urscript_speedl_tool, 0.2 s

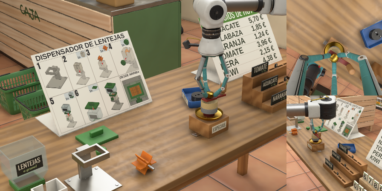R 205 676 1442, 0 100 0, 74 0 67, 24, tips 0 -19 198, 17 8 199, -16 9 199. Camera 818, -1 43 91, 100 3 0

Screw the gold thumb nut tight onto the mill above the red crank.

speedl(in_tool([0.000, 0.000, 0.006, 0.01, -0.02, 2.14]), a=5)
rq_move(241)
set_thumb([0.000, 0.000, 0.000])
set_index([0.000, 0.000, 0.000])
set_middle([0.000, 0.000, 0.000])
